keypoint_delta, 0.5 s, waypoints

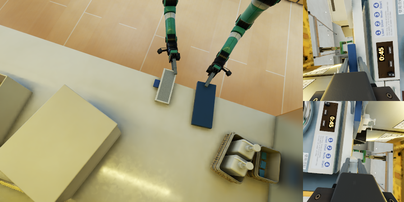R 198 931 493, 5 -1 -100, 1 -100 1, 24. L 375 932 417, -53 0 -85, 0 100 0, 29. Base. Camera 942, 6 94 33, 100 -6 0

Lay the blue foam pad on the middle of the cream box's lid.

R500500500500497500500506500 L500499500500492500500510500 B500500500
